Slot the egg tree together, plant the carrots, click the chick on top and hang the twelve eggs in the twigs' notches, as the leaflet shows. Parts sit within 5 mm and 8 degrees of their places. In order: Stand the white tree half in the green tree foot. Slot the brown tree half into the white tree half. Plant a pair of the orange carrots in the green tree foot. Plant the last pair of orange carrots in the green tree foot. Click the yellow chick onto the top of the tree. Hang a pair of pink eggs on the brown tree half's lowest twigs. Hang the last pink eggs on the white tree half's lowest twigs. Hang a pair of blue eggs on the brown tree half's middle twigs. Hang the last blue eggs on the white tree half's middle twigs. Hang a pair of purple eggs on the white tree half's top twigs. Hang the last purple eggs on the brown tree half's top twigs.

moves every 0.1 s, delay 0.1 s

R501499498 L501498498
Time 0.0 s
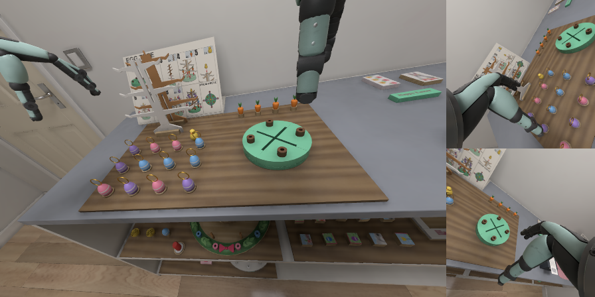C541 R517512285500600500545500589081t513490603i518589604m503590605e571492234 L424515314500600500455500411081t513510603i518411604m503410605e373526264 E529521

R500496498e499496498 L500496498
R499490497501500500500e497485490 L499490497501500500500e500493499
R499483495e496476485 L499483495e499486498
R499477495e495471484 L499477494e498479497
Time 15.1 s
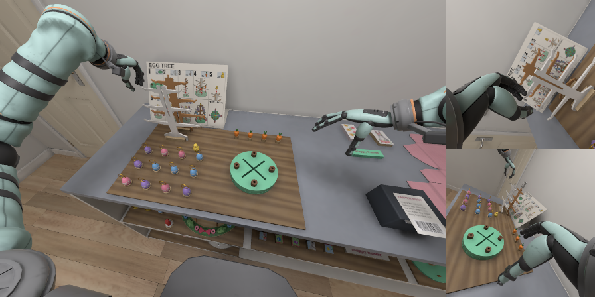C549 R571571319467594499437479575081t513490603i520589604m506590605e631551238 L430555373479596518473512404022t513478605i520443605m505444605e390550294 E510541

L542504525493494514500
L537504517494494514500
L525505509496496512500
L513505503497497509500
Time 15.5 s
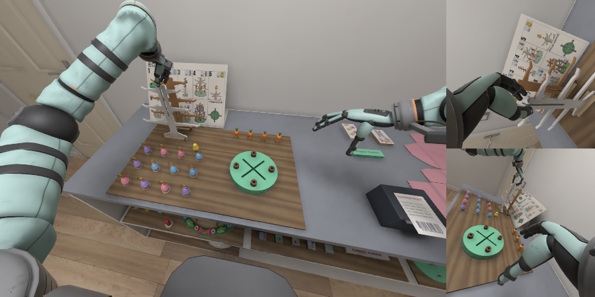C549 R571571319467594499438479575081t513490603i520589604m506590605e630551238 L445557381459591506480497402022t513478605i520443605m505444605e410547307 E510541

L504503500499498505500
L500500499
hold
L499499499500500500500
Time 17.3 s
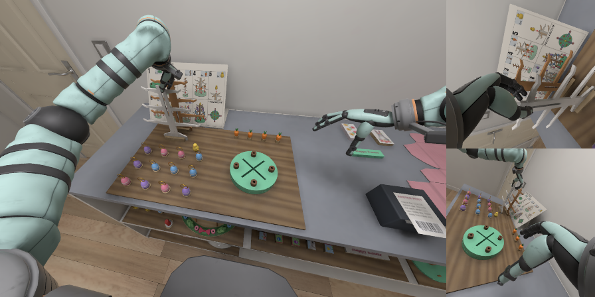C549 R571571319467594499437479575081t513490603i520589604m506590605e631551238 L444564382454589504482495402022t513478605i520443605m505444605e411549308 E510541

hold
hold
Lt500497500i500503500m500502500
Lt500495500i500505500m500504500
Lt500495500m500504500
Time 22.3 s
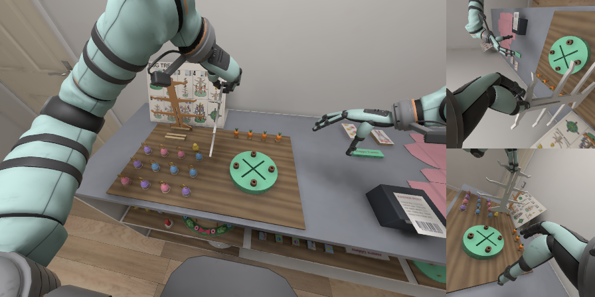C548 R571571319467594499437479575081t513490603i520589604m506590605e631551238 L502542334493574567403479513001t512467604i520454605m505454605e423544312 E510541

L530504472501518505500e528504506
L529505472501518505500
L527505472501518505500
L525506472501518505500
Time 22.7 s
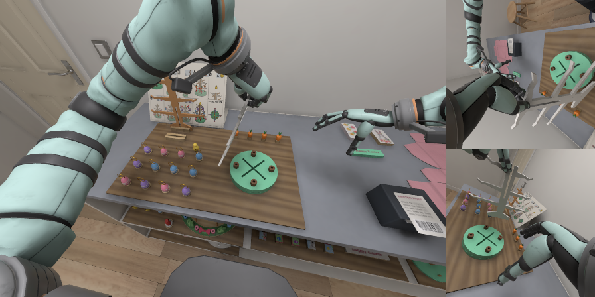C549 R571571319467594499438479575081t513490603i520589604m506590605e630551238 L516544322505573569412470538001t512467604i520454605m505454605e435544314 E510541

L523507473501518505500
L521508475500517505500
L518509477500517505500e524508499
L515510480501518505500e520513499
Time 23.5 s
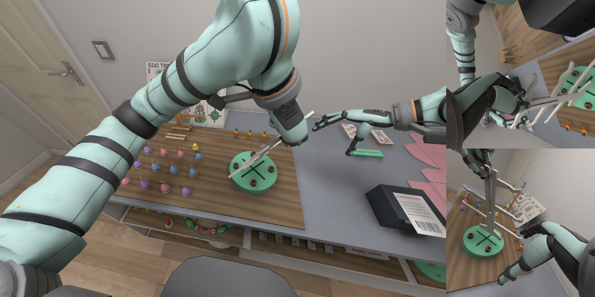C548 R571572319467594499438479575081t513490603i520589604m506590605e630551238 L530554306527573562443460572001t512467604i520454605m505454605e450551314 E510541

L498508498500501500500
L499505499
L499501499
hold
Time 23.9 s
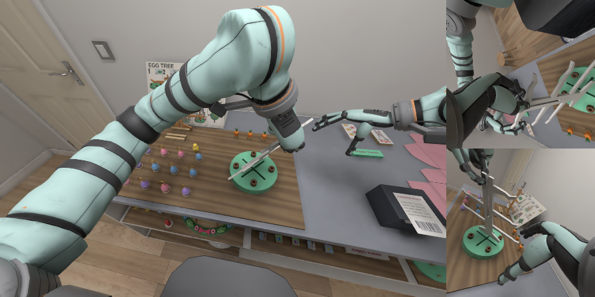C548 R571572319467594499438479575081t513490603i520589604m506590605e630551238 L530557306527573562444460572001t512467604i520454605m505454605e450553314 E510541

hold
hold
hold
hold
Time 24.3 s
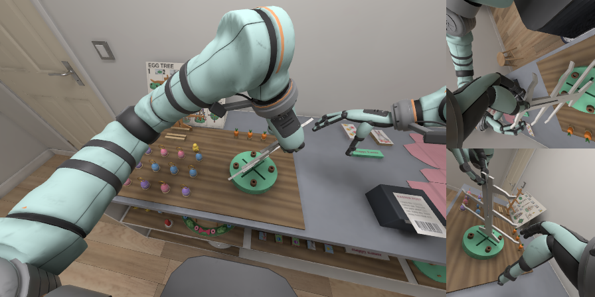C548 R571572319467594499438479575081t513490603i520589604m506590605e630551238 L530557306527573562444460572001t512467604i520454605m505454605e450553314 E510541

L498498500
hold
hold
hold
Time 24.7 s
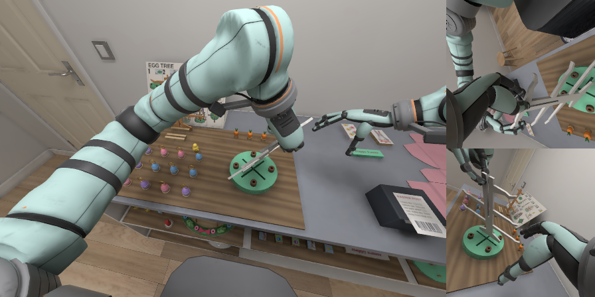C548 R571572319467594499438479575081t513490603i520589604m506590605e630551238 L530557306527574562444460572001t512467604i520454605m505454605e449553314 E510541

L499501500501498500500
L499503502501496500500
L500504500
L500504498500499500500
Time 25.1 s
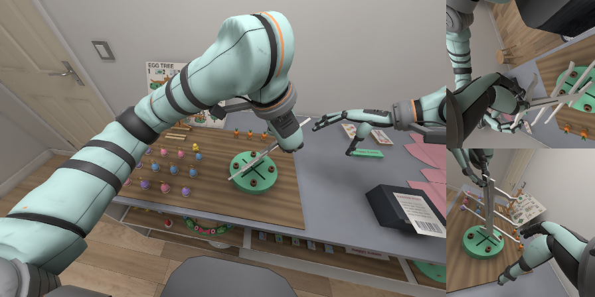C548 R571572319467594499438479575081t513490603i520589604m506590605e630551238 L530559307525573563442459570001t512467604i520454605m505454605e449554314 E510541

L501503496
L501502496
L501501496
L501500495
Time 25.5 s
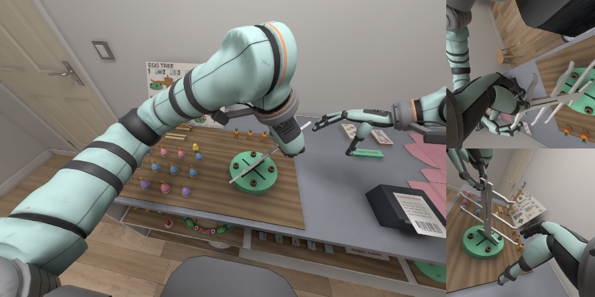C548 R571572319467594499438479575081t513490603i520589604m506590605e630551238 L531560306525573563441459570001t512467604i520454605m505454605e450554314 E510541

L502500495
L502500495
hold
L499499498
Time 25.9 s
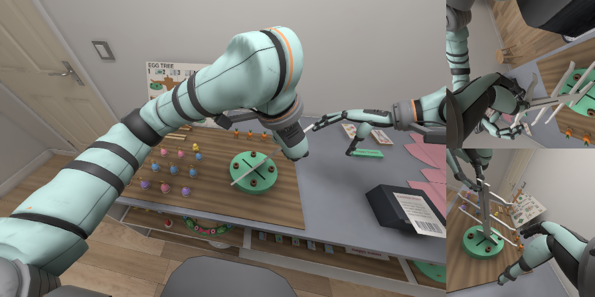C548 R571572319467594499438479575081t513490603i520589604m506590605e630551238 L532561304525573563441459570001t512467604i520454605m505454605e451554314 E510541

hold
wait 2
L495496503496501497500
L490493509492501494500e489517499
L481492517489500491500e479524499
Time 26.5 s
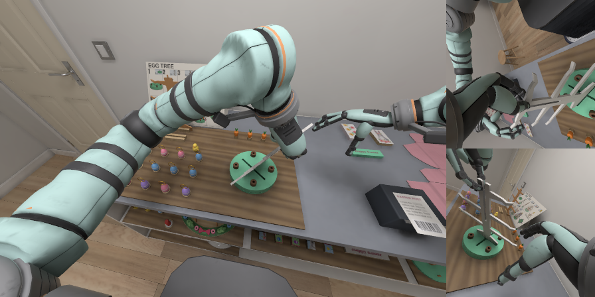C548 R571572319467594499438479575081t513490603i520589604m506590605e630552238 L531560306529576559440466573001t512467604i520454605m505454605e449558314 E510541

L473492523487500488500e472528497
L471493526486501487500e472528495
L473495527486501489500e477524493
L481498524487500492500
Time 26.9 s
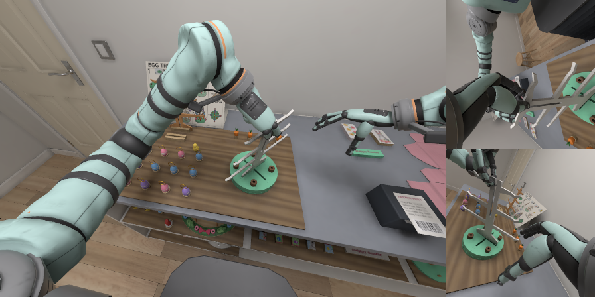C548 R571571319467594499437479575081t513490603i520589604m506590605e631551238 L520558317543580541438494578001t512467604i520454605m505453605e437569311 E510541

L490500520489499496500
L500501515492499501500
L508501511495499505500
L507500505
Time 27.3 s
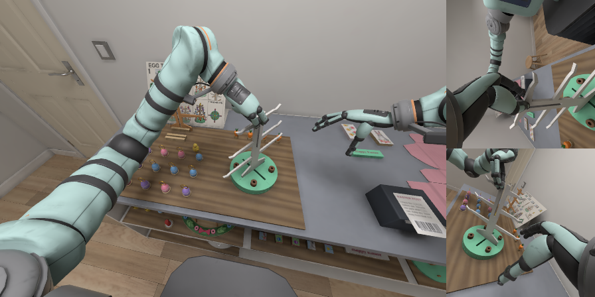C548 R571572319467594499438479575081t513490603i520589604m506590605e631551238 L520559324543585530437504577001t512467604i520454605m505453605e438569311 E510541

L502498500500500501500
L498498498500500500500
hold
hold
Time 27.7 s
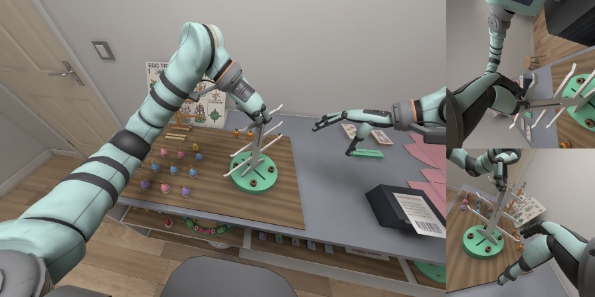C548 R571572319467594499438479575081t513490603i520589604m506590605e631551238 L520559324542586530437504577001t512467604i520454605m505453605e438568312 E510541

hold
hold
hold
L501502501499500501500
L503505503498500502500
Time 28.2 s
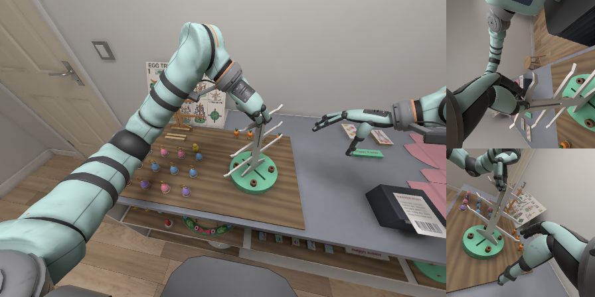C548 R571572319467594499438479575081t513490603i520589604m506590605e630552238 L520559325542586530437504577001t512467604i520454605m505453605e438568312 E510541

L504505503498501502500
L503504502499501502500
L502502501
hold
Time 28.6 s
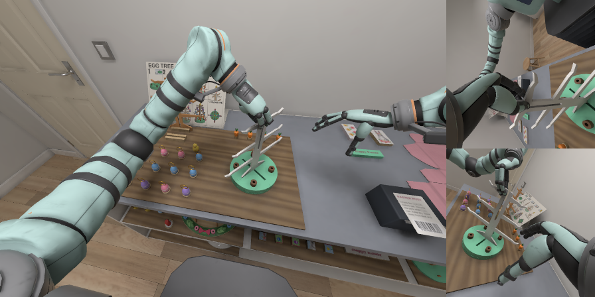C548 R571572319467594499438479575081t513490603i520589604m506590605e630551238 L522562326539588527437504578001t512467604i520454605m505453605e441568312 E510541

hold
hold
Lt500492498i499504499m500504499
L499499500t500499500i500501500m500501500
Lt500501500i500499500m500499500
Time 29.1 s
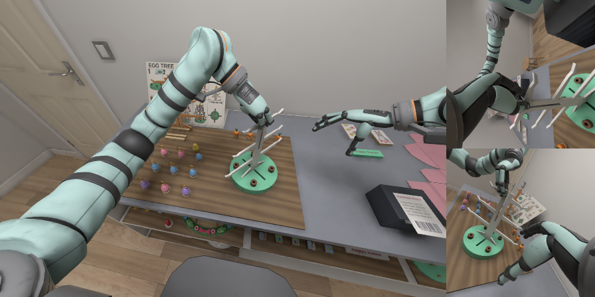C548 R571572319467594499438479575081t513490603i520589604m506590605e631551238 L522562326539588527437504578002t512468605i520454606m505453605e441568312 E510541

Lt500501500i500498500m500498500
Lt500502499i500497499m500498499
Li500497500m500497500
Lt501507500i500493500m500493500
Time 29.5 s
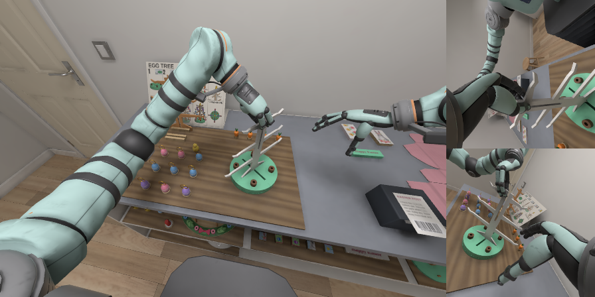C548 R571572319467594499438479575081t513490603i520589604m506590605e630552238 L523562327539588527437504578007t512470604i520451605m505451605e441568312 E510541

Lm500495500
hold
Lm500499500
hold
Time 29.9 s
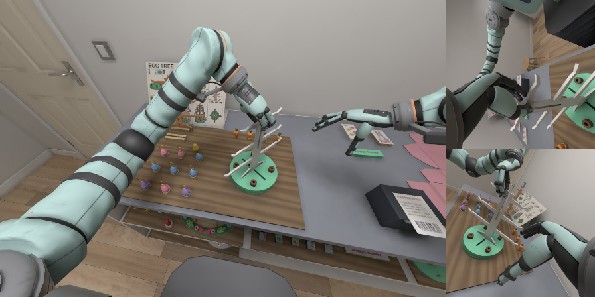C548 R571572319467594499438479575081t513490603i520589604m506590605e630552238 L523562326539588527437504578019t513476605i520445605m505445605e441568312 E510541

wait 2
L494488495
L489478492500499500500t500502500i500498500m500498500
L489480495500494501500
L490485499501488501500t500501500i500499500
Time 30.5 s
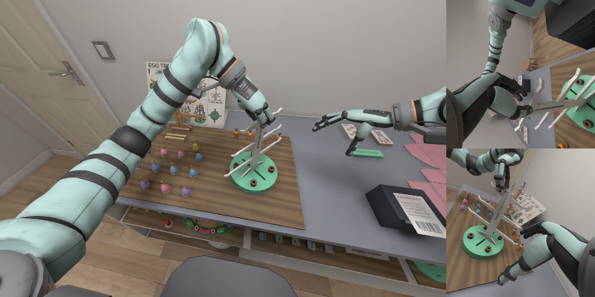C548 R571572319467594499438479575081t513490603i520589604m506590605e630551238 L520557325538588528436503576021t513477605i520444605m505444605e438563313 E510541

L488489504502484501500
L486492509502483502500e488495500
L484494514502483502500
L483495517502482502500
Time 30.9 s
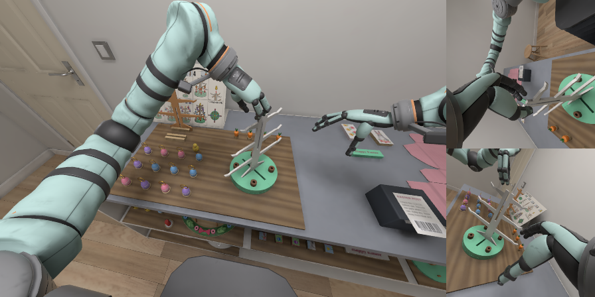C548 R571572319467594499438479575081t513490603i520589604m506590605e631552238 L515553328528588539419500559022t513478605i520443605m505443605e432560313 E510541

L482496519502482502500
L481497521502482502500
L480497523502482502500
L480497524502482502500
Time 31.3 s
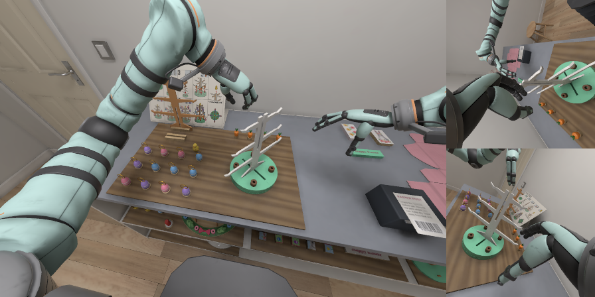C548 R571571319467594499438479575081t513490603i520589604m506590605e631551238 L506552338513587547406496534022t513478605i520443605m505443605e425557312 E510541

L480497525502482502500
L480498525503482502500e495497499
L480498526503482503500
L480498526503483503500
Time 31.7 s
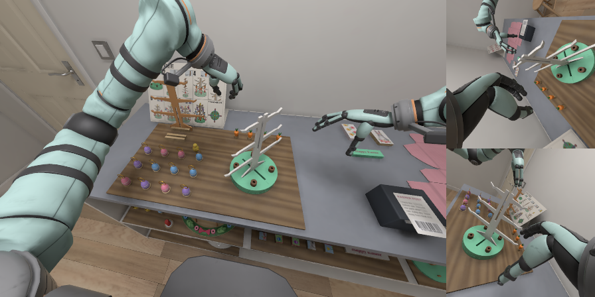C548 R571572319467594499438479575081t513490603i520589604m506590605e631551238 L497551350497586551401492507022t513478605i520443605m505443605e422554312 E510541

L480497526503483503500
L480497526503482502500
L481497526503482502500
L481497526503482503500
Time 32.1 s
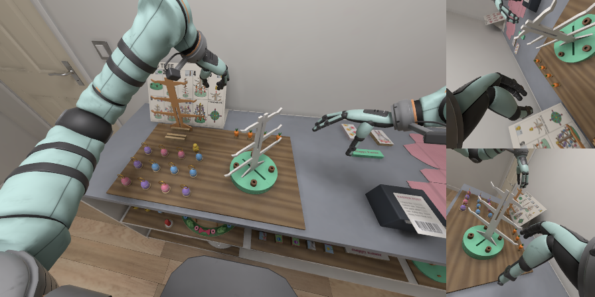C548 R571572319467594499438479575081t513490603i520589604m506590605e631551238 L488551362480584550403489480022t513478605i520443605m505443605e421551312 E510541

L482497526504482503500
L482497525504482503500
L481498524504482503500
L481499524504483503500
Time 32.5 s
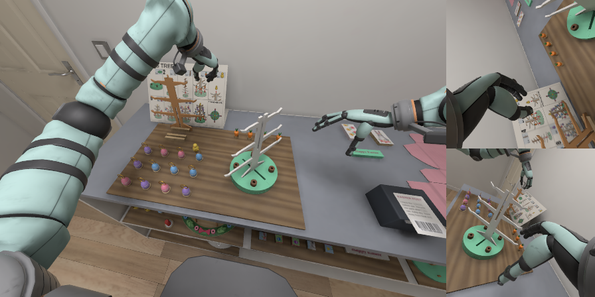C548 R571572319467594499438479575081t513490603i520589604m506590605e631551238 L480550374463581546413486454022t513478605i520443605m505443605e423547312 E510541

L482500523504483502500
L482501522504483502500
L481502522504482502500
L481503521504482502500
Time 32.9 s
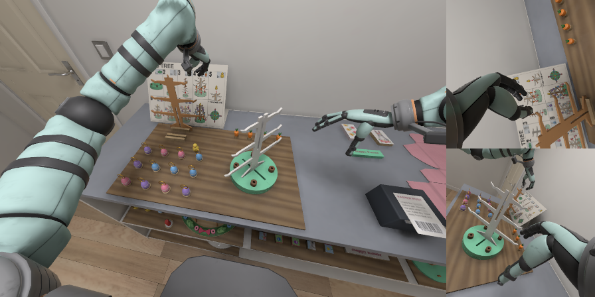C548 R571572319467594499438479575081t513490603i520589604m506590605e631551238 L471551385449577538429486431022t513478605i520443605m505443605e427546313 E510541

L482504519505483502500
L481506517505483502500
L481508515504482502500
L481509514504482502500
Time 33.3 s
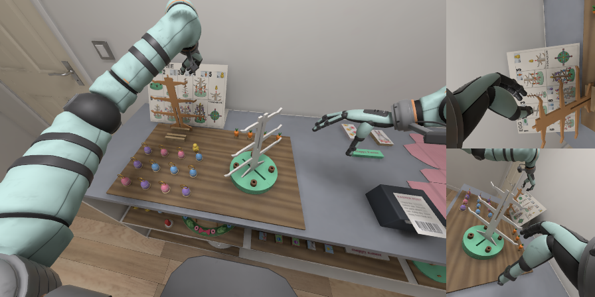C548 R571572319467594499438479575081t513490603i520589604m506590605e631551238 L462553393438574526451489414022t513478605i520443605m505443605e431545314 E510541

L482510511504483502500
L483511508504484501500
L486511506503486501500
L490508503502490501500
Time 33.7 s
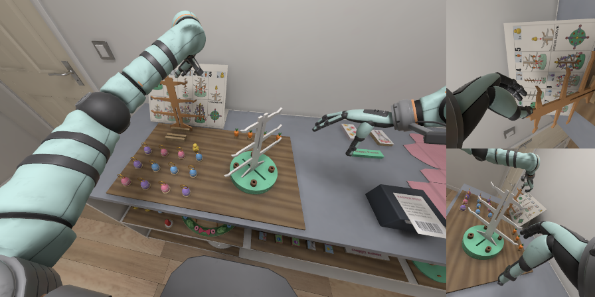C548 R571572319467594499438479575081t513490603i520589604m506590605e631551238 L455558398431571513475493403022t513478605i520443605m505443605e436545314 E510541

L494504500501495501500
hold
hold
hold
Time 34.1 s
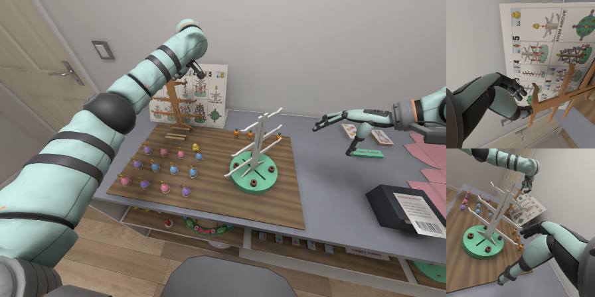C548 R571572319467594499438479575081t513490603i520589604m506590605e631551238 L453560399430570509481494402022t513478605i520443605m505443605e437546314 E510541

hold
hold
hold
L500499497
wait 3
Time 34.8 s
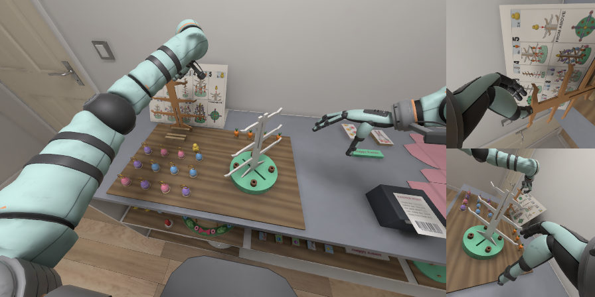C548 R571572319467594499438479575081t513490603i520589604m506590605e631551238 L453560399430570509481494402022t513478605i520443605m505443605e437546314 E510541

L493504500
L488509501
L487510500
L488508500
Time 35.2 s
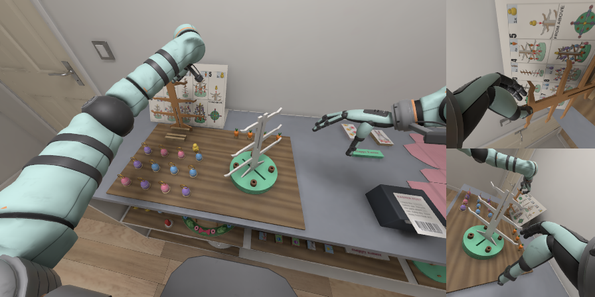C548 R571572319467594499438479575081t513490603i520589604m506590605e631551238 L450564399430570509481494402022t513478605i520443605m505443605e434548314 E510541

L492505499
hold
hold
Lt500497500i500503500m500502500
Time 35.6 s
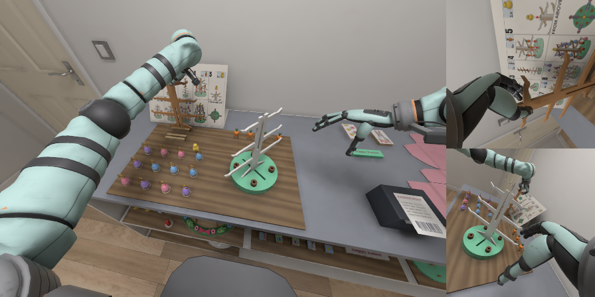C548 R571572319467594499438479575081t513490603i520589604m506590605e631551238 L448565399430570509481494402022t513478605i520443605m505443605e433549314 E510541

Lt500494500i500505500m500504500
Li500505500m500504500
Lt500495500i500505500m500504500
Lt500495500i500505500m500505500
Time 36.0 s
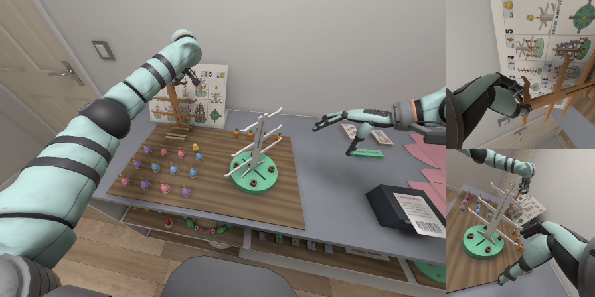C548 R571572319467594499438479575081t513490603i520589604m506590605e631551238 L448565399430570509481494402011t513472605i520449605m505448605e433549314 E510541

Lt500495500i500505500
Lt500495500i500505500m500505500
Lt500495500i500506500m500505500
Lt500500499i500500499m500505500
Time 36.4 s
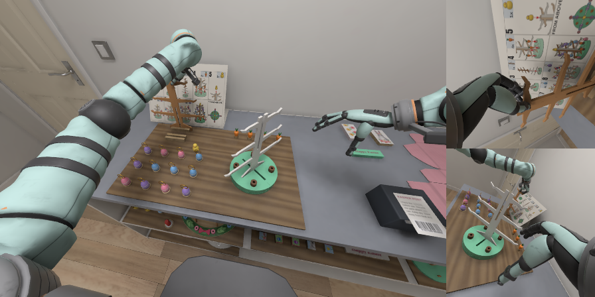C548 R571572319467594499438479575081t513490603i520589604m506590605e631551238 L448565400430570509481494402003t513469605i521453606m505453606e433549314 E510541

Lt500495498i499503498m500501499
Lt501487496i498505498m500502498
Lt502481493i498508497m500505496
Lt502482493i498509497m500507496
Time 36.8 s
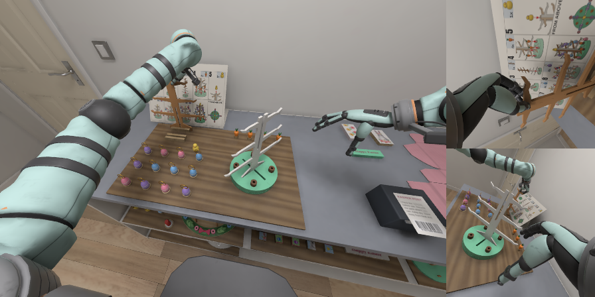C548 R571572319467594499438479575081t513490603i520589604m506590605e631551238 L448565399430570509481494402001t513467605i520454606m505453605e433549314 E510541

Li498510496
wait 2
L499492499
L499486499
L499489498
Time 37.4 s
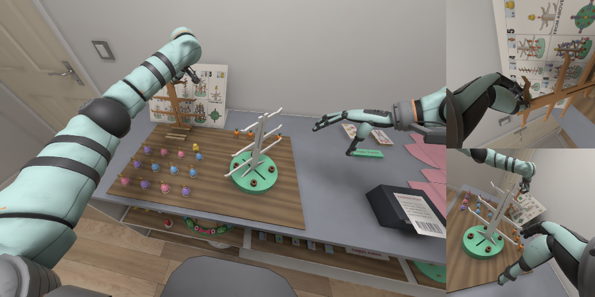C548 R571572319467594499438479575081t513490603i520589604m506590605e631551238 L448562400430571509481494402001t513467605i521454606m506453605e434547314 E510541

hold
L499498498
hold
L499496498
L501486498500501500500
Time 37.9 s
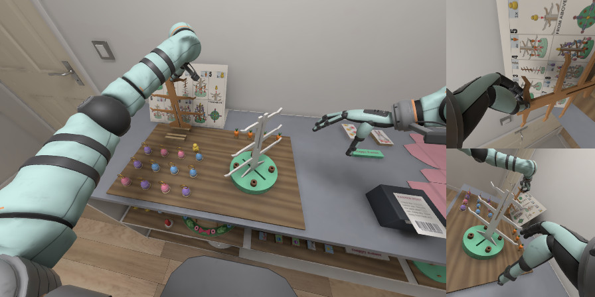C548 R571572319467594499438479575081t513490603i520589604m506590605e631551238 L448561400430570509481494402001t513467605i521454606m506453605e434547314 E510541

L503474496500503500500
L512465488501507499500
L520461480501510499500
L525462475500510499500
